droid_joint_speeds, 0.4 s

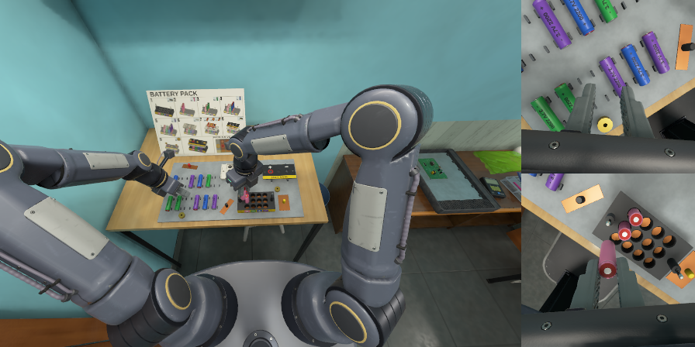R joints -31 42 7 99 -20 51 10, 398 46 157, -3 9 -100, 65 -76 -9, 17. L joints 27 26 8 112 -5 32 -50, 431 279 99, 16 -29 -94, -55 -82 16, 26. Torso joints 538. Base. Camera 46 -1 742, 59 -2 -81, -3 -100 0

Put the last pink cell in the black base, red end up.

[-0.10, 0.00, -0.04, 0.03, -0.14, 0.06, -0.01, 1.00, -0.59, 0.25, -0.85, -0.24, -0.34, 0.09, 1.33, 0.77, 0.000, 0.000, 0.000, 0.000]
